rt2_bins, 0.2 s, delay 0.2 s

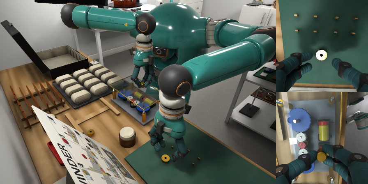R 386 7 901, 4 -2 -100, -93 36 -4, 6, tips 0 -15 144, 12 8 146, -12 7 146. L 622 197 857, 0 1 -100, 39 92 1, 34, tips 0 26 146, 12 -25 147, -12 -25 147. Base. Camera 953 273 1291, -73 -37 -57, -45 89 -1

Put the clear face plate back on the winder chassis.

0 128 128 124 129 130 128 255 128 128 128 128 128 128 128 128 128 128 128 128 128 128 128 186 128 128 128 128 128 128 128 128 128 128 128 128
